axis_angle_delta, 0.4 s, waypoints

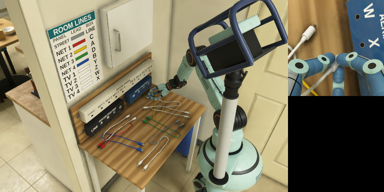R 582 -178 70, 66 45 -60, 73 -57 37, 8, tips 0 -10 148, 8 5 146, -11 11 146. Base. Camera -186 913 1200, 46 -61 -64, -80 -60 -1

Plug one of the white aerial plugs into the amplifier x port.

position: -0.8 1.0 1.1; rotation: -0.06 -0.03 -1.00 14.9; gripper: 0.0; thumb: 0.0 1.0 -0.5; index: -0.1 -0.1 -0.1; middle: 0.8 -1.1 -0.6
